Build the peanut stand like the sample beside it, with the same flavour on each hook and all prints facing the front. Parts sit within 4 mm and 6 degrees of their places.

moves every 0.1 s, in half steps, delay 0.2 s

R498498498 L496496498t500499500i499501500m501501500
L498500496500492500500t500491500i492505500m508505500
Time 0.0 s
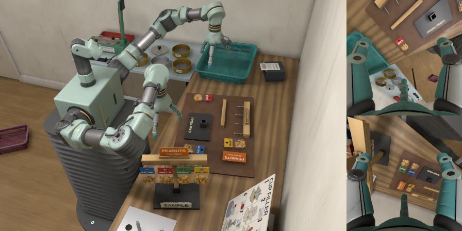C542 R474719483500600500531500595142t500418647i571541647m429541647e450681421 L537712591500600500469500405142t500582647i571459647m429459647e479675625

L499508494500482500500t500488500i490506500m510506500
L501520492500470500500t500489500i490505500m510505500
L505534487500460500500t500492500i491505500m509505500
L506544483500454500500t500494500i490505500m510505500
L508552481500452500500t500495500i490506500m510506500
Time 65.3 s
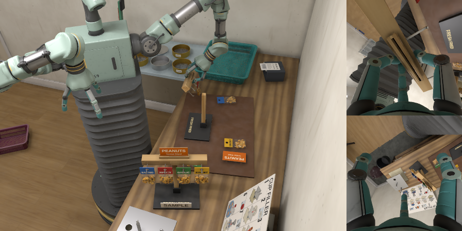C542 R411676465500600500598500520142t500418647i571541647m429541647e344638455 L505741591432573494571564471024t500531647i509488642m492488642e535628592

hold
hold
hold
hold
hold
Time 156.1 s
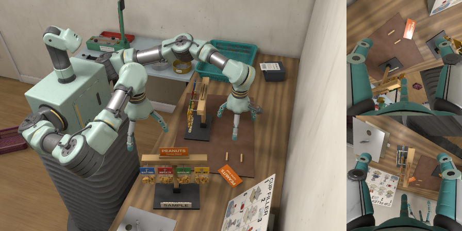C542 R460691443500600500543500590142t500418647i571541647m429541647e428652384 L549720476499600501478501402142t500580647i568460647m431460647e500659527

L483628470504540504500
L481628470502542504500
L481628470502542502500
L479626470502544502500
L479628470502544504500
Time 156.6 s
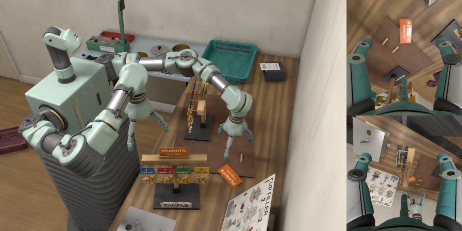C542 R461691443500600500543500590142t500418647i571541647m429541647e428652384 L547745471497600505453503412142t500580647i568460647m431460647e502675521

L475628472502546504500
L473626475500544504500e476594446
L476614482500540502500e475582452
L481596488500534502500
L485564495500522502500
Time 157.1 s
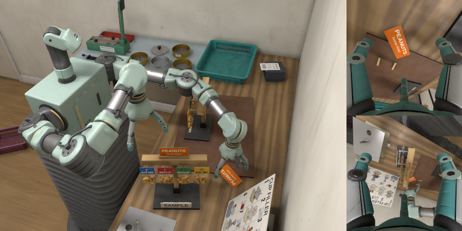C542 R461691443500600500543500590142t500418647i571541647m429541647e428652384 L543772464496600507427502431142t500579647i568460647m431460647e500694512

L490536499498512500500
hold
hold
L496498502500500500500
L496496502
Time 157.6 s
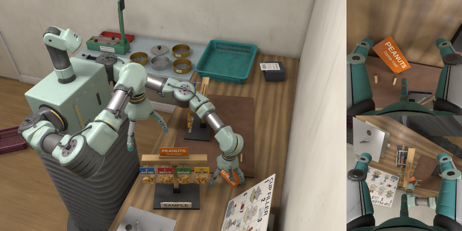C542 R461691442500600500543500590142t500418647i571541647m429541647e428652384 L540786462496600508417501444142t500579647i568460647m431460647e497703508

hold
hold
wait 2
L496494504
hold
hold
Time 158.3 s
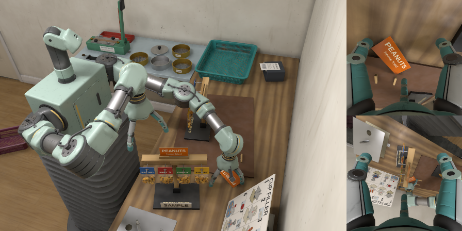C542 R461691442500600500543500590142t500418647i571541647m429541647e428652384 L540786462496600508417501444142t500579647i568460647m431460647e497703507

L494496505
hold
hold
hold
L496508502
